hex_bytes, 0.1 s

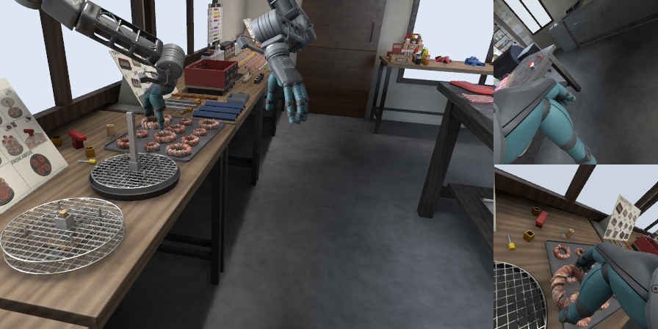R -267 365 1097, 0 100 1, -56 0 83, 76, tips 15 2 125, 24 94 126, 6 93 126, -10 42 57. L 101 266 915, 0 100 0, -49 0 87, 96, tips 15 12 123, 21 -106 124, 4 -106 125, -13 -107 122. Base. Camera 1368, 2 42 91, 100 -5 0

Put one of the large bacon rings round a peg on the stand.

8546FB7C68008008005D4800800800800800800800800800800800800800800800800800800000800800800800800800800800800800800800800800800
